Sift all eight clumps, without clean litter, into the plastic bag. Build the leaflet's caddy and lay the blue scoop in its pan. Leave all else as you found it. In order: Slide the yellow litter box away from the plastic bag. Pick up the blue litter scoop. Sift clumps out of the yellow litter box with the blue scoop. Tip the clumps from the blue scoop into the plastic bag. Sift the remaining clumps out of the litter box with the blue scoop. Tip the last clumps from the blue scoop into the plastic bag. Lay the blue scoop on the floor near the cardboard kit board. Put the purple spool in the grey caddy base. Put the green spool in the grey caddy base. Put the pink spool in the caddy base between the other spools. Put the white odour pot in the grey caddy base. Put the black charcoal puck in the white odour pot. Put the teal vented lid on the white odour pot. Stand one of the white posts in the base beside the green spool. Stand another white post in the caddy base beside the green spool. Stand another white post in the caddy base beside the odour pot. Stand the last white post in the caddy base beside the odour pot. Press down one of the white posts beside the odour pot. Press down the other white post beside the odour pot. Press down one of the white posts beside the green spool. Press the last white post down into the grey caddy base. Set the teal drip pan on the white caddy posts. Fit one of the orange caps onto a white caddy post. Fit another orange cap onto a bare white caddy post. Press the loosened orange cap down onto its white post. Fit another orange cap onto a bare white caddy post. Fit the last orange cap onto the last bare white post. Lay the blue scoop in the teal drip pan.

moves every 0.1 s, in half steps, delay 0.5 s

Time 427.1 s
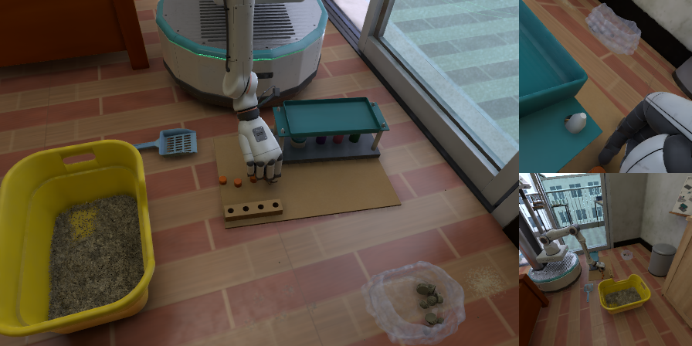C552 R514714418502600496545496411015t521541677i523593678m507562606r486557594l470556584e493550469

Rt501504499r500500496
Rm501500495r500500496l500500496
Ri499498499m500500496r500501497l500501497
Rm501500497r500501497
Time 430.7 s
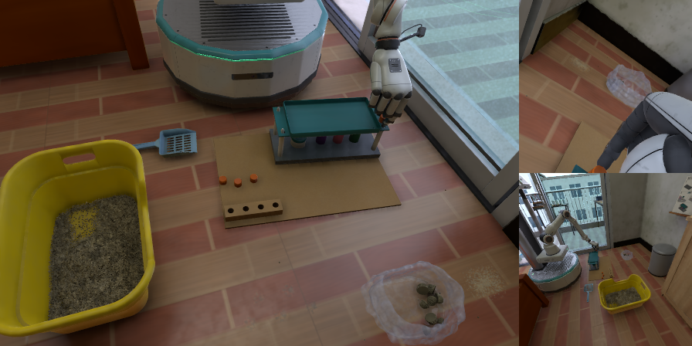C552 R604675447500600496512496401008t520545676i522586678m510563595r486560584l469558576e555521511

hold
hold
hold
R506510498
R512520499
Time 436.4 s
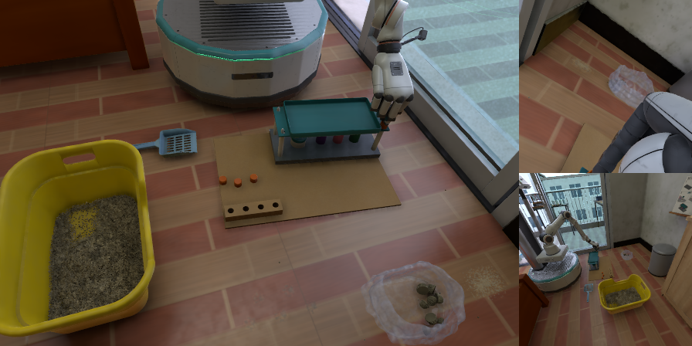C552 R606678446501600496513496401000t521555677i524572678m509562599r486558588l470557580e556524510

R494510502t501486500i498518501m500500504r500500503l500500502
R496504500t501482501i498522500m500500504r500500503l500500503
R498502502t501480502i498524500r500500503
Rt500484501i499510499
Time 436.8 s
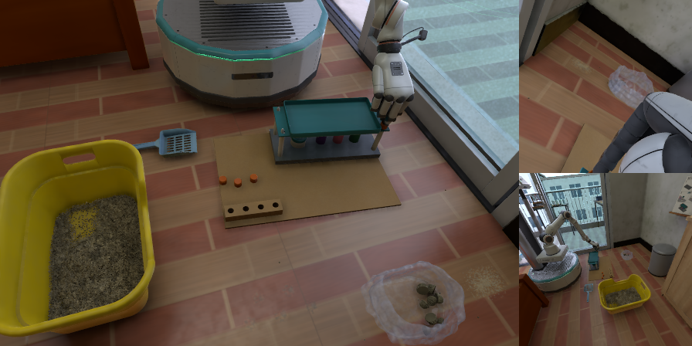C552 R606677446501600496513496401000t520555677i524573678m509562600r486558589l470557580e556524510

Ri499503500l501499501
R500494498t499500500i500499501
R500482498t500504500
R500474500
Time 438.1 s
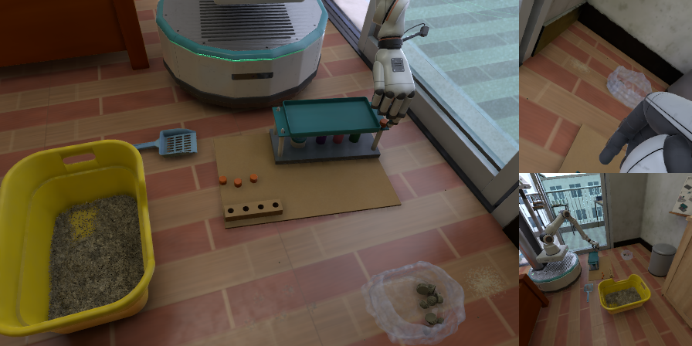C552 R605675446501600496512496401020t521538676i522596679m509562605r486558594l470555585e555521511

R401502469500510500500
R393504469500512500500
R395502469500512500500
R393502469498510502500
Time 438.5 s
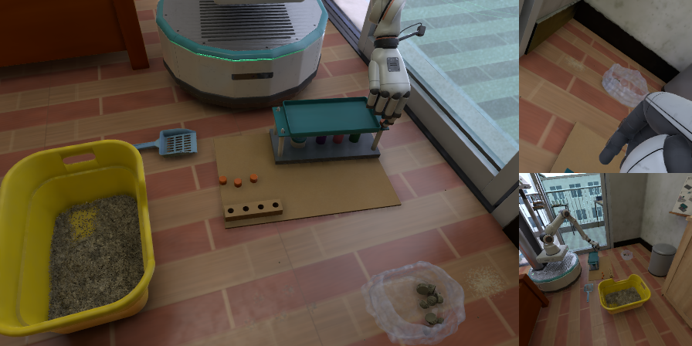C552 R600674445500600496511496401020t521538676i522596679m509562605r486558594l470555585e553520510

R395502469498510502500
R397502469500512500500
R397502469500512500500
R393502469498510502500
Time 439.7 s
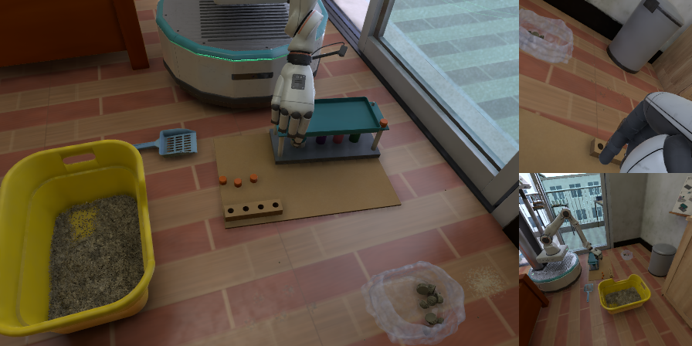C552 R529676424500600497486497401020t521538676i522596679m509562605r486558594l470555585e518515489

R466592490498504502500
R488592497
R500574500
R502550500
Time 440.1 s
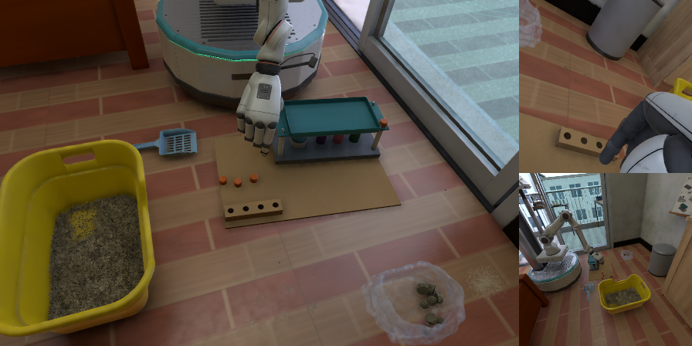C552 R511681418500600497480497402020t521538676i522596679m509562605r486558594l470555585e508517484

R504522500
hold
hold
R500500500
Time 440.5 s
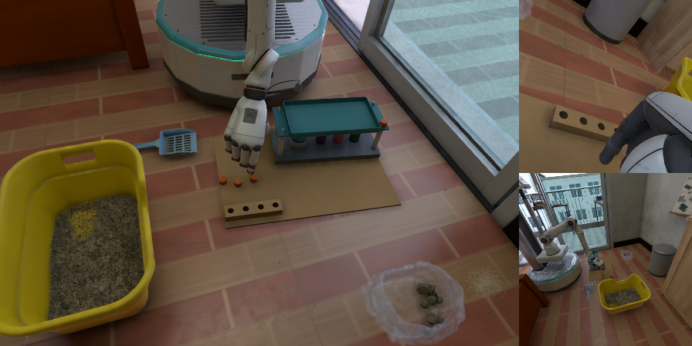C552 R504702416499600497477497403020t521538676i522596679m509562605r486558594l470555585e504537473

hold
R500510500
R500520498
R498532498
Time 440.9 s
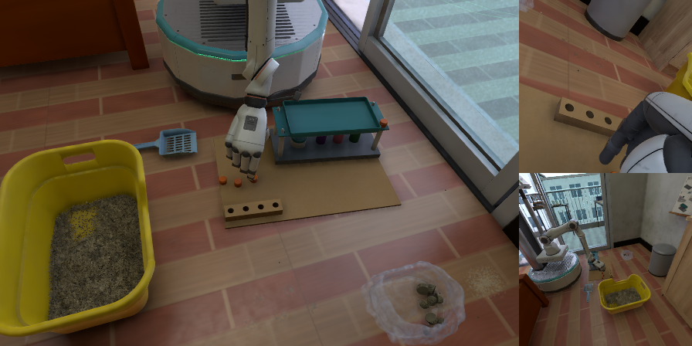C552 R504705416499600496478496403020t521538676i522596679m509562605r486558594l470555585e505540472

R498538498
R500532500
R500522500
R500510500
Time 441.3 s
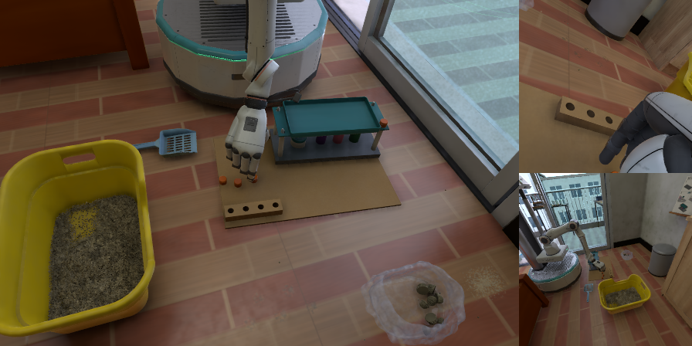C552 R504707416499600496478496403020t521538676i522596679m509562605r486558594l470555585e505543471

hold
hold
R500502502
R500498502
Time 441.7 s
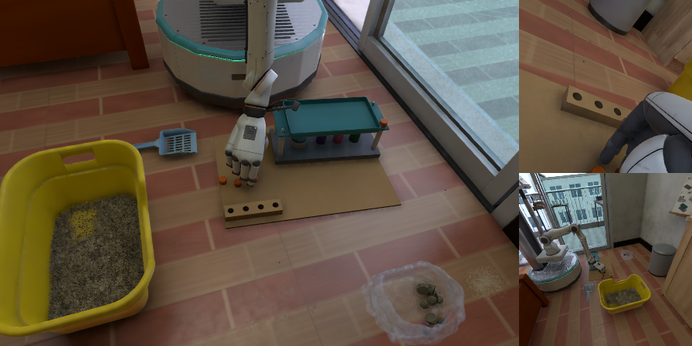C552 R504714416499600496477496403020t521538676i522596679m509562605r486558594l470555585e505548470

Rt500500501
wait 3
Rt500504500i499496500
Rt500506500i500494500
Rt500506500i500493500
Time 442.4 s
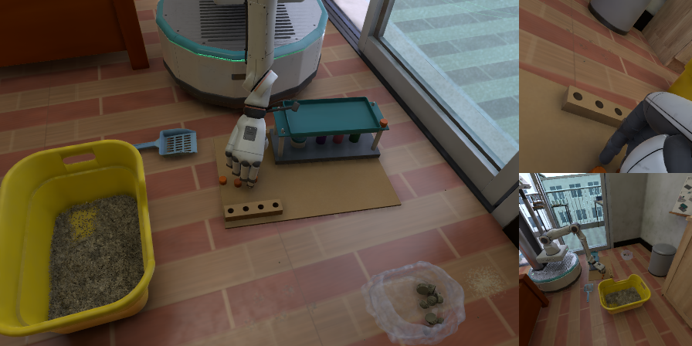C552 R504714416499600496478496403020t521538677i522596679m509562605r486558594l470555585e505549470

Rt500507499i501493499
Rt500504499i500496499
Rt500506498i500494498m500500497r500500497l500501497
Rm500499495r500500496l501500496
Rr500500496l501500496
Rm500500495r499500496l501501496
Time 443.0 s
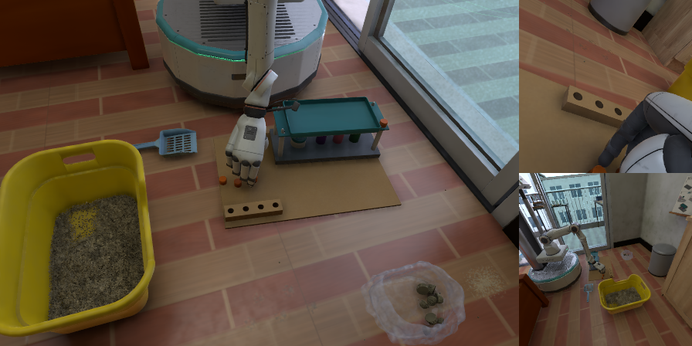C552 R504714416499600497478496403012t521542677i522590679m509562605r486558594l470555585e505549470

Rm500500495r499500496l500500497
R500494500r500500496l500501497
R500478500m500501496r500501497l500501497
R500458500
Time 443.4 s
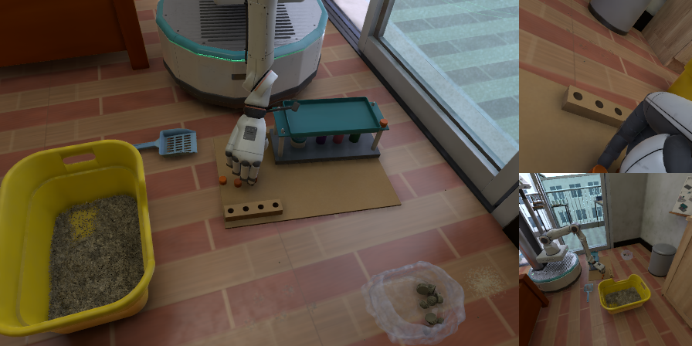C552 R504714416499600496478496403008t521545676i522586678m509562603r486557591l470556582e505549470

R500430498
R500410500r499502499
R500396500
R502392502
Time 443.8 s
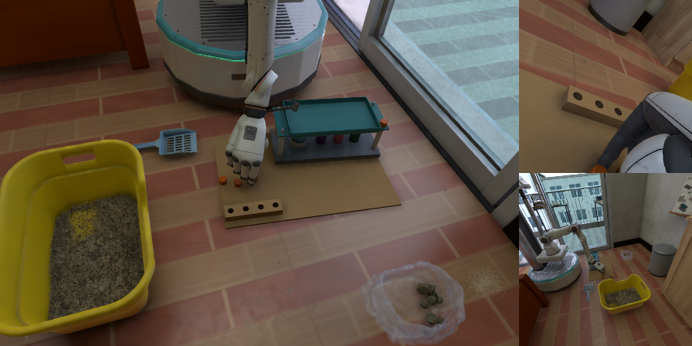C552 R504713416499600496478496403008t521545676i522586678m509562597r486557587l470556578e505549470

R514396509502498500500
R531402518502494500500
R554428533502492500500
R576454544502488498500
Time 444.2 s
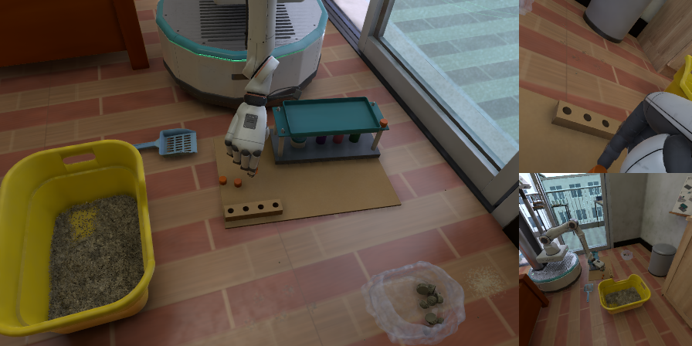C552 R504700416499600496478495403008t521545676i522586678m509563594r486558585l470557576e505536473

R588480550502486500500
R592494552500486500500
R593502557500484498500
R593504557502484498500
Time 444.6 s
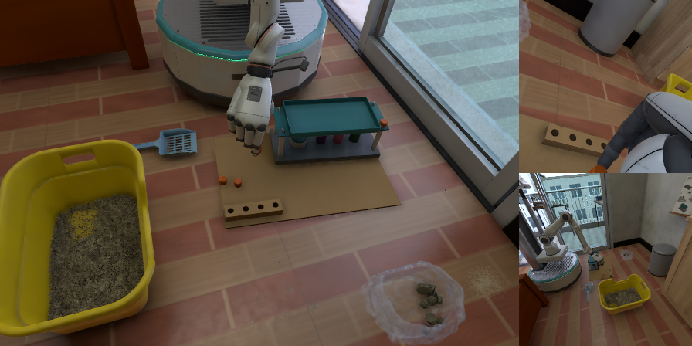C552 R507678418499600495479495402008t521545676i522586678m509563594r485559584l469557576e505517484

R594504553502486498500
R594504555502484498500
R591502554502484498500
R592502552500486498500
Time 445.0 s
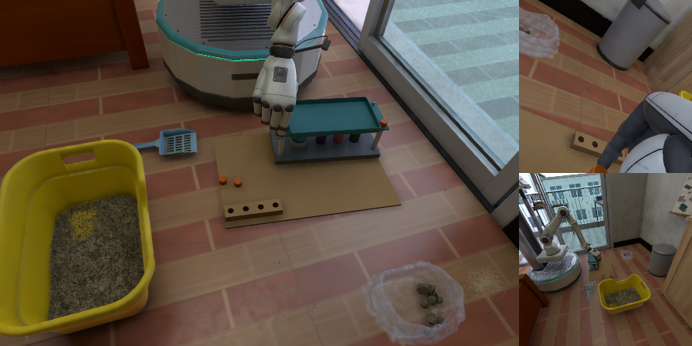C552 R525672428498600495488495401008t521545676i522586678m509563594r485559584l469557576e516510492

R592502552500486498500
R592502552502484498500
R590502552502484498500
R590502552502486498500
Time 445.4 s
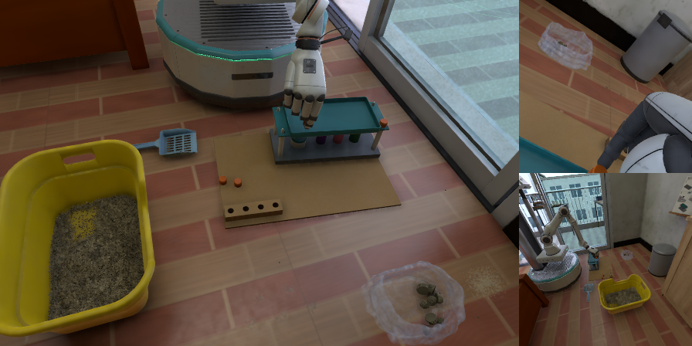C552 R545673440499600496500496400008t521545676i522586678m509563594r485559584l469557576e528510498

R594502553500486498500
R592502552500484498500
R586502550502484498500
R580500546502486498500
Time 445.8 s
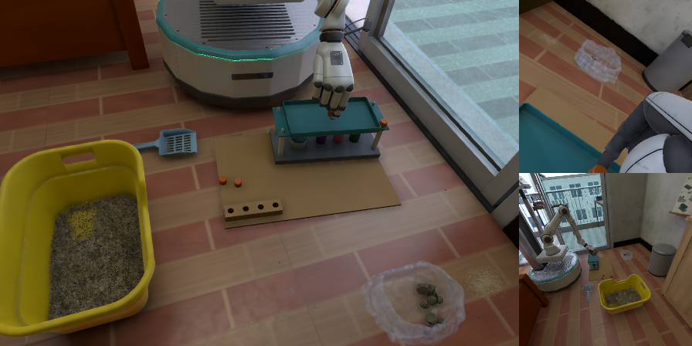C552 R566674451499600496511496401008t521545676i522586678m509563594r485559584l469557576e540511506

R560500533500490498500
R541500524500494498500
R519498511
R506498502
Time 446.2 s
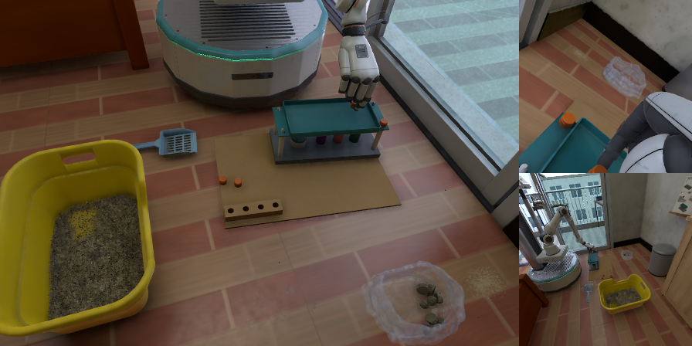C552 R586675463500600495521496402008t521545676i522586678m509563594r485559584l469557576e550513515

hold
hold
R506508500
R514520501
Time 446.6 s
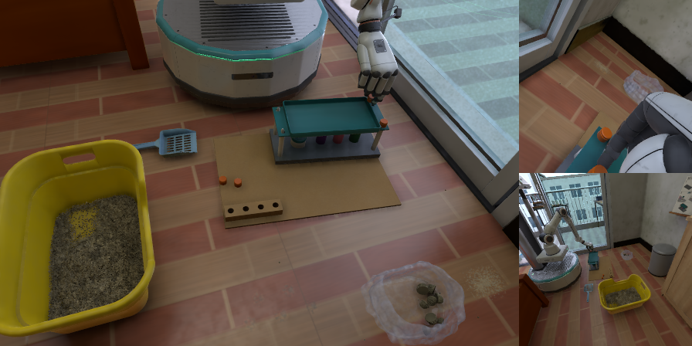C552 R600675471500600495529496404008t521545676i522586678m509563594r485559584l469557576e556515521

R512524503
R504520502
R498524502
R496530502
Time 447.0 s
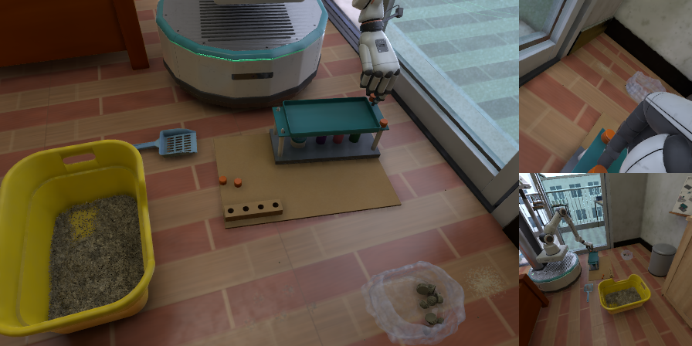C552 R600675471501600496529496404008t521545676i522586678m509563594r485559584l469557576e556515521

R494530502
hold
hold
R492522502498500498500
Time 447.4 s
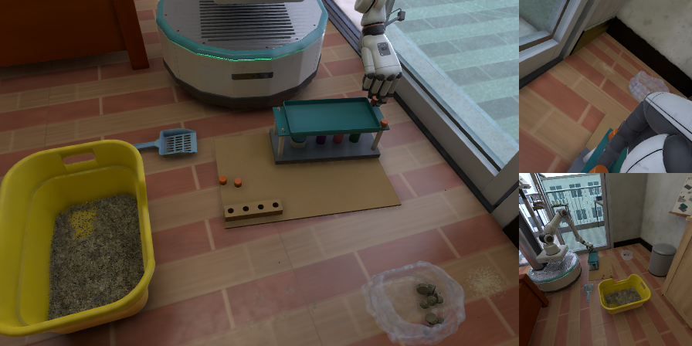C552 R603678471501600496529496404007t518547675i522587678m509563594r485559584l469557576e558518521

R494516502
R494510500
R494506500
R496500502
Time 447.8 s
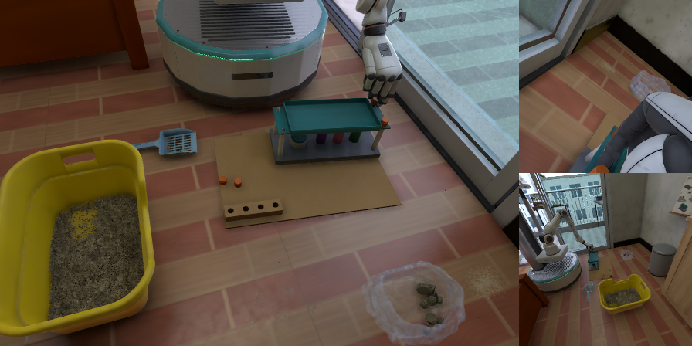C552 R603678471500600497529497404007t517548674i522587678m509563594r485559584l469557576e558518520

R498496502
R500492502
R500488500t500504499
hold
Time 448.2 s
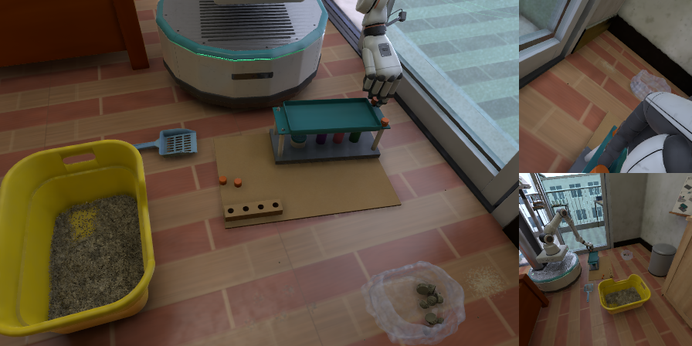C552 R603678471500600497529497404007t518547675i522587678m509563594r485559584l469557576e558518520

hold
hold
hold
hold
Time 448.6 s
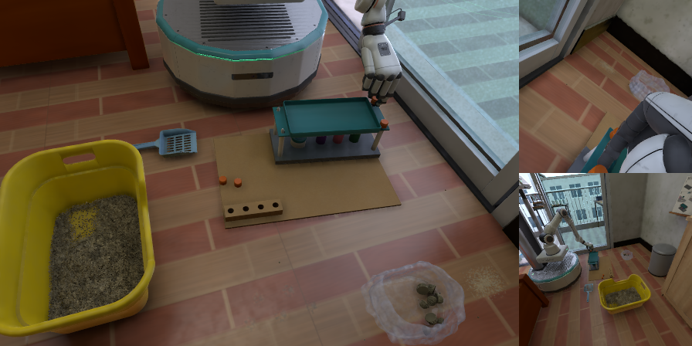C552 R603678471501600497529497404008t521546676i522587678m509563594r485559584l469557576e558517521

R500500502
hold
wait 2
R498498500500504500500
R496496500500508500500
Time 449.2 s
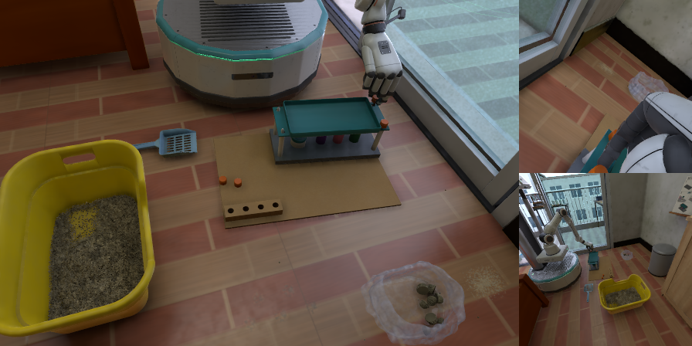C552 R603677471501600496529496404008t520546676i522587678m509563594r485559584l469557576e557516521

R496496502500512500500
R496496502500512500500
R496496500500512500500
R494496500500512500500
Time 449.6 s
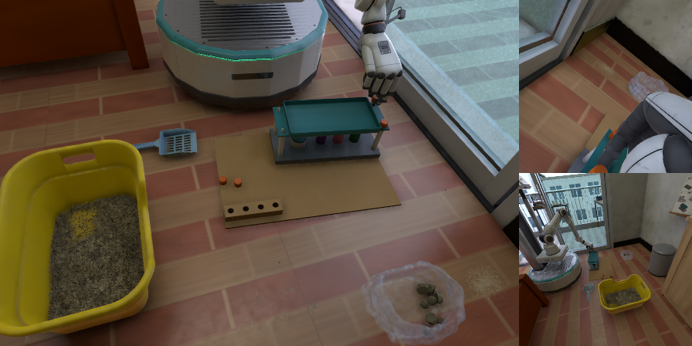C552 R603677472501600496529496404008t520546676i522587678m509563594r485559584l469557576e557517521

R494496502500512502500
R496496502500512502500
R496498502500512500500
R494498502500512500500
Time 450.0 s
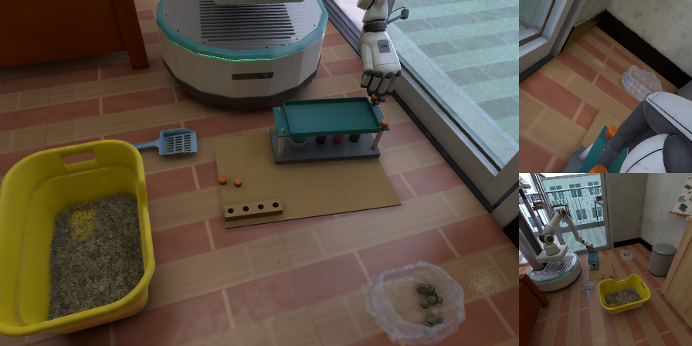C552 R602676472501600496521496402008t520546676i522587678m509563594r485559584l469557576e558516522

R496496500498512500500
R498496500498510500500
R498498500
hold
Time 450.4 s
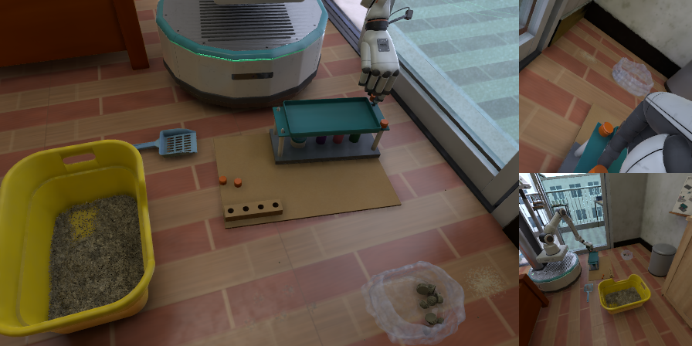C552 R601676472500600496510496401008t520546676i522587678m509563594r485559584l469557576e559516524

hold
hold
R500500500
R504504498
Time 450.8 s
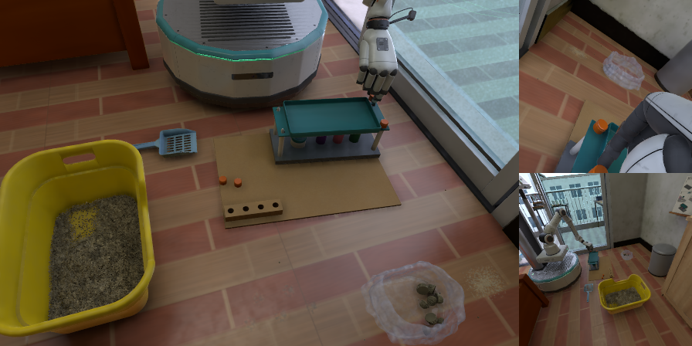C552 R600675472500600496503496400008t520546676i522587678m509563594r485559584l469557576e559517525

R508506498
R508506498
R508504498
R508504496
R506506498
R502508500
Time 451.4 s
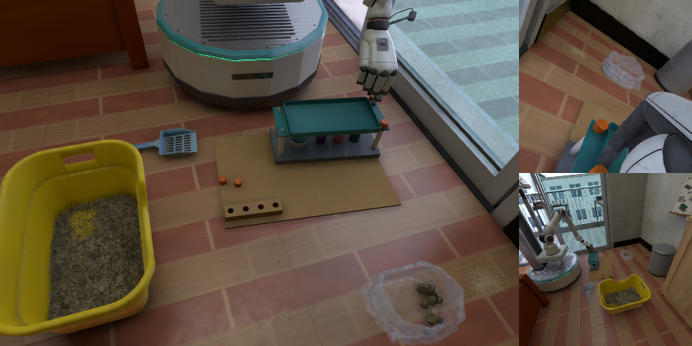C552 R601676472500600496503496400008t520546676i522587678m509563594r485559584l469557576e560518524

R502510500
R502510500
R500510500
R498510500
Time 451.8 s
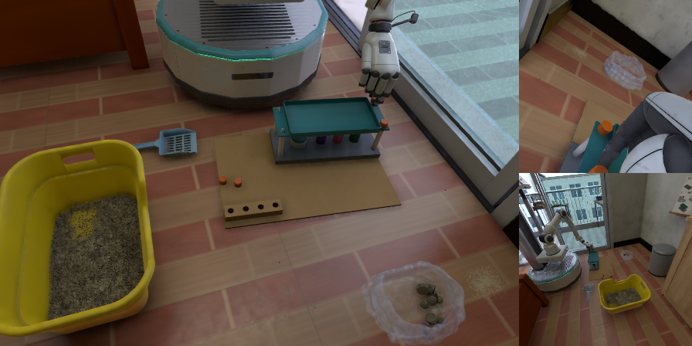C552 R603677471500600496504496400008t520546676i522587678m509563594r485559584l469557576e561519524

R498510500
R500508500
hold
hold
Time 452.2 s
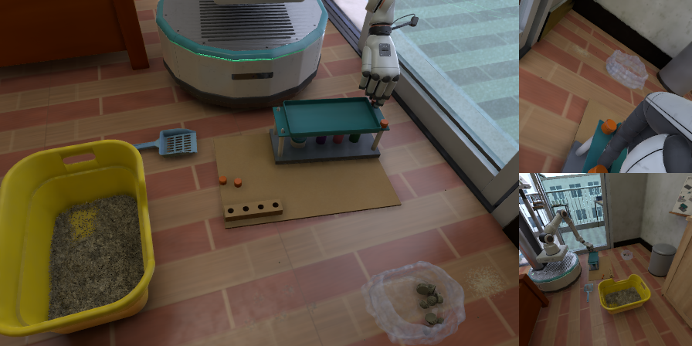C552 R603680471500600496503496400008t520546676i522587678m509563594r485559584l469557576e562521524

R500498500
hold
hold
hold
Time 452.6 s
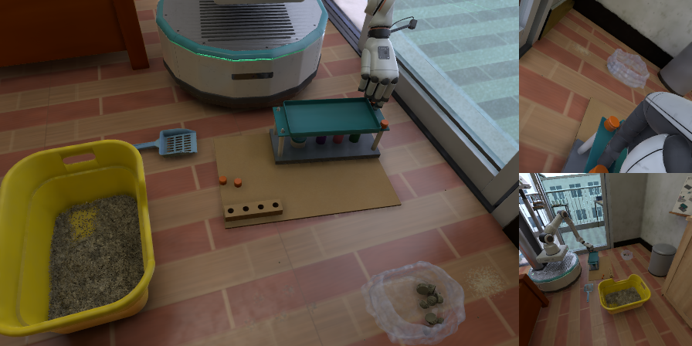C552 R603682471500600496504496400008t520546676i522586677m509563594r485559584l469557576e563523523

hold
hold
R498500500t500502500i500498500
Rt499500500i500499500
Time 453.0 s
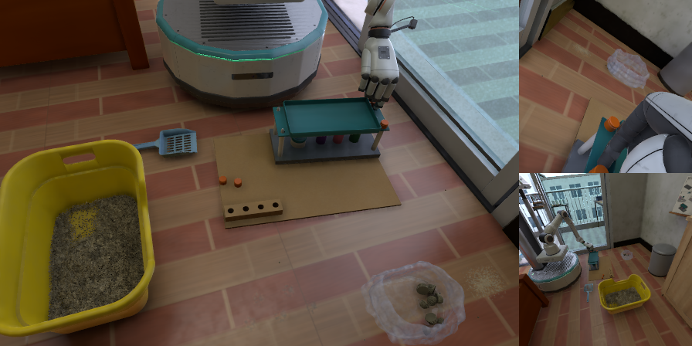C552 R603682471500600496504496400008t519546676i522586677m509563594r485559584l469557576e563523523

Rt500499500i500501500
Rt500498500i500502500
Rt501498500i500503500
Rt500498500
Ri499503500
hold
Ri499503500
hold
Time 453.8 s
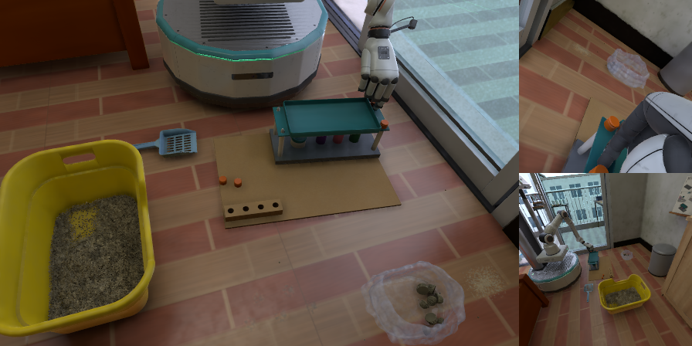C552 R603682471500600496503496400010t519544676i522587678m509563594r485559584l469557576e563523523

R500492500
R500482500
R500474500t501499500m500500503r500500503l500499502
R500472500m499501505r500500504l501498504
R500480500t502499500i500501500m499502505r500501505l501497504
R500490500m499501505r500500503l501498504
Rm500500503r500500503l500500502
